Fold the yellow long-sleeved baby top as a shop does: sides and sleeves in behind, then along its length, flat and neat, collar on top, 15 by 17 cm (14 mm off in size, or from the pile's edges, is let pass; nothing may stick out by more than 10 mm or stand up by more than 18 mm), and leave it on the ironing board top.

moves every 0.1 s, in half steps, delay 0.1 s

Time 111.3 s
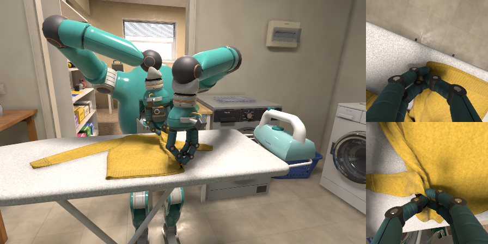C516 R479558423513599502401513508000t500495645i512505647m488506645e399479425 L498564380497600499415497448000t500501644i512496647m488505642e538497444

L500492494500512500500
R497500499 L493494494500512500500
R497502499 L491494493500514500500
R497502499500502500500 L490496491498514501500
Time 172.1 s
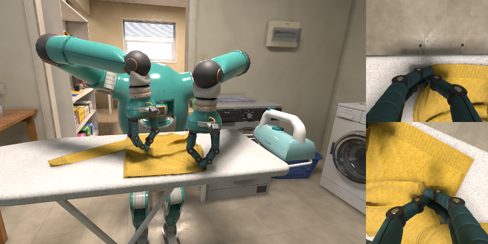C516 R469561393507600501421507439000t500497644i512502646m488505647e397493418 L513567380501600500401501484000t500503645i512504644m488493647e546500446

R476500499 L491492499501500491500
R478500498499500498500e479496506 L489492500502500489500
R477500496501500497500e477496507 L487492499502500489500
R477500496 L486494497502500489500
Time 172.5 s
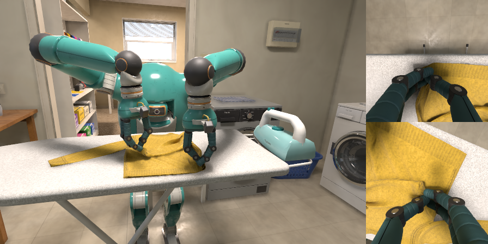C516 R464561392509600501421507439000t500497644i512502646m488505647e391493419 L511565379508600502402508484000t500503645i512504644m488493647e541499445

R478502498501500497500t500523485 L486496497502500489500
R478504500 L487500499502500489500
R478502498 L487502499501500487500
R478502498499500498500 L487502499501500487500
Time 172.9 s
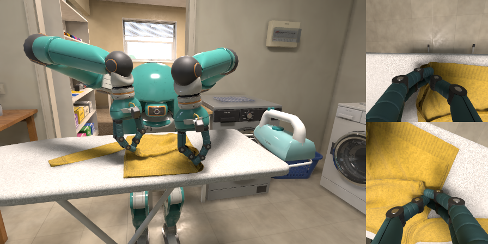C516 R459561392510599502421509439000t500497644i512502646m488505647e386493420 L508564379517599503403517484000t500503645i512504644m488493647e534499443

R480504499501500497500 L486502497501500487500
R482506498501500497500 L486502497502500489500
R482504498 L487504499502500489500
R482504498499500498500 L487504499502500489500
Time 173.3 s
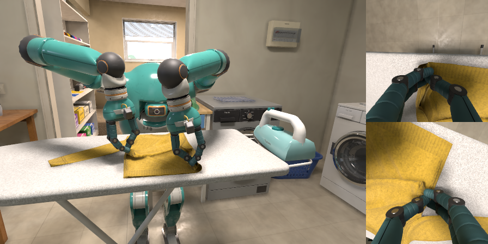C516 R455562392512599502421511440000t500497644i512502646m488505647e382494421 L505564378526597504405526484000t500503645i512504644m488493647e527500441

R485504499 L489504498501500487500
R487504499501500497500 L489506498502502489500
R489504498 L489506500503502490500
R490504497 L491506499501500491500
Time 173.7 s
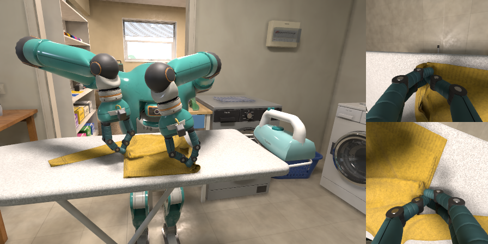C516 R452563391513599502421512440000t500497644i512502646m488505647e378495422 L503565378534594505407535485000t500503645i512504644m488493647e519503440

R494502500 L495504498
R498500501
hold
hold
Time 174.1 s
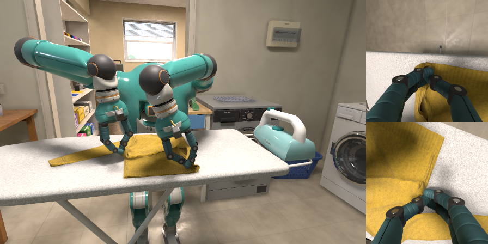C516 R451563391513599502421512440000t500497644i512502646m488505647e377495423 L502566378537593506409538485000t500503645i512504644m488493647e516504440

hold
R497500503 L497500499502502499500
R493500505500502500500 L495500498504506500500
R488500507 L493502498504510500500
R487500509500504500500 L492500497504512500500
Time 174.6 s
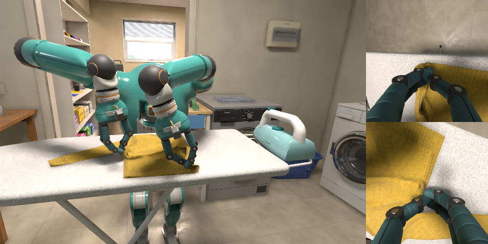C516 R450563392513599502421512440000t500497644i512502646m488505647e376495423 L501566378537593506408538487000t500503645i512504644m488493647e514505440

R487500509500504500500 L490500497504512500500
R487500511502504499500 L490500495504512500500
R487500509502504499500 L490502495504512500500
R487500509500504500500 L490500497504512500500
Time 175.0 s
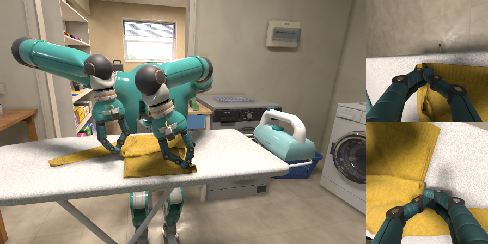C516 R447563394514599502419512442000t500497644i512502646m488505647e373495424 L500566377537593506407538497000t500503645i512504644m488493647e512507440

R488500509500504500500 L493500498504510500500
R492500507 L495500498503508501500
R495500504 L497500497503506501500
hold
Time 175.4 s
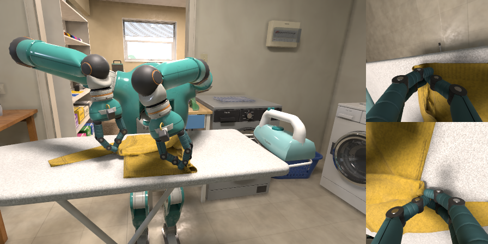C516 R445563396514599502418513445000t500497644i512502646m488505647e370495426 L498566376537593506407537505000t500503645i512504644m488493647e509508440

L498500501500500500500
hold
L500500500
hold
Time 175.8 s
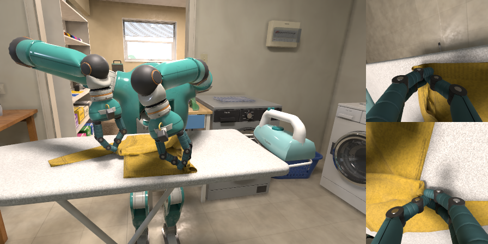C516 R445563396514599502418513445000t500497644i512502646m488505647e370495426 L498566376537593506407537506000t500503645i512504644m488493647e508508440

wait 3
L497500499t500476485i500512493m500521489
L496498500t500489492i500501497m500511494
L496498500t500507498i500486501m500496498
L495496498t500516501i500485502m500489500
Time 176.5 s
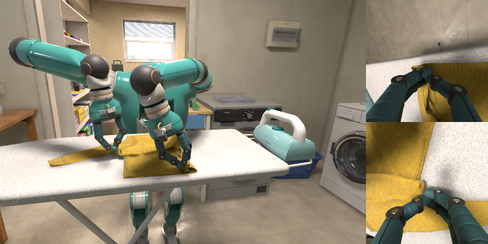C516 R445563396514599502418513445000t500497644i512502646m488505647e370495426 L497566376537593506407537506000t500503645i512503644m488493647e508509440

L493498498t500517501i500482503m500488500
L494498500t500512502i500487503m500491501
L494496500t500504500m500497500
L493494498
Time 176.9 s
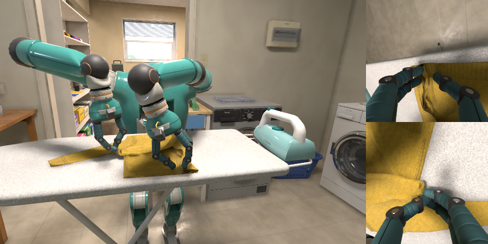C516 R445563396514599502418513445000t500497644i512502646m488505647e370495426 L496565376537593506407537506020t500520645i512484646m488482646e506510440

L493490498t500499500
L496484500i500499500
L496478500
L498476501
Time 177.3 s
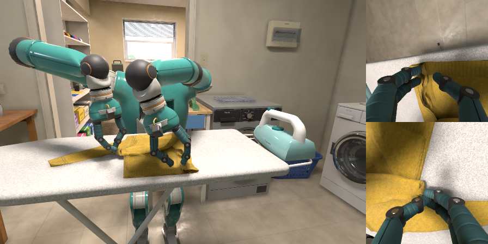C516 R445563396514599502418513445000t500497644i512502646m488505647e370495426 L495562376537593506407537506020t500519645i512482647m488482646e503510441

L500472500
L502470499
L502470499
L503470501
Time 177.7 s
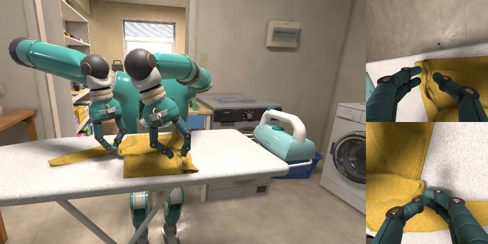C516 R445563396514599502418513445000t500497644i512502646m488505647e370495426 L495556376537593506407537506020t500519645i512482647m488482646e500509441

L510474505500498504500
L517478511497498510500
L524480517496496512500
L532478526496494517500
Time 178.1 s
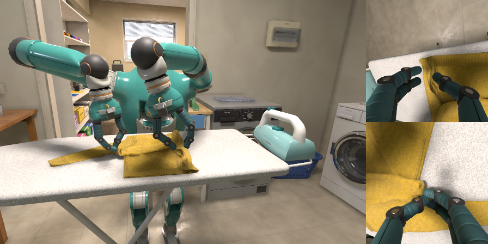C516 R445563396514599502418513445000t500497644i512502646m488505647e370495426 L497551377533594505406533504020t500519645i512482647m488482646e507503442

L542478535494490524500
L551476543494488528500
L561480552493488533500e642458546
Re503492501 L565484557493490533500e638468558
